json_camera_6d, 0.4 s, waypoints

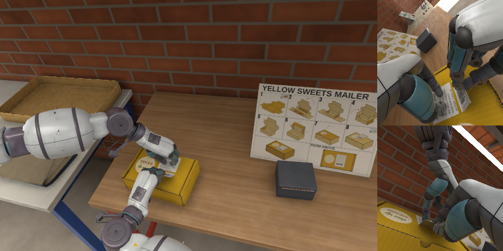R -102 181 882, 37 -7 93, 27 -95 -18, 0, tips 22 51 153, 27 66 154, 9 56 78. L -79 137 934, 17 57 80, -97 -5 24, 1, tips 20 -43 151, 24 -75 153, 9 -54 88. Base. Camera 835, -12 -71 -69
{"right": {"position": [-0.102, 0.181, 0.882], "rotation": [-0.888, -0.315, 0.335, 0.269, -0.947, -0.177], "gripper": 0.000, "thumb": [0.022, 0.051, 0.153], "index": [0.027, 0.066, 0.154], "middle": [0.009, 0.056, 0.078]}, "left": {"position": [-0.079, 0.137, 0.934], "rotation": [-0.179, 0.821, -0.542, -0.969, -0.052, 0.242], "gripper": 0.001, "thumb": [0.020, -0.043, 0.151], "index": [0.024, -0.075, 0.153], "middle": [0.009, -0.054, 0.088]}, "base": [0.000, 0.000, 0.000]}

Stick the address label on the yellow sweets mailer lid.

{"right": {"position": [-0.102, 0.180, 0.884], "rotation": [-0.888, -0.314, 0.337, 0.269, -0.947, -0.175], "gripper": 0.000, "thumb": [0.026, 0.061, 0.149], "index": [0.028, 0.054, 0.149], "middle": [0.009, 0.056, 0.078]}, "left": {"position": [-0.080, 0.146, 0.941], "rotation": [-0.182, 0.815, -0.550, -0.970, -0.059, 0.234], "gripper": 0.006, "thumb": [0.022, -0.038, 0.153], "index": [0.023, -0.078, 0.154], "middle": [0.009, -0.054, 0.082]}, "base": [0.000, 0.000, 0.000]}
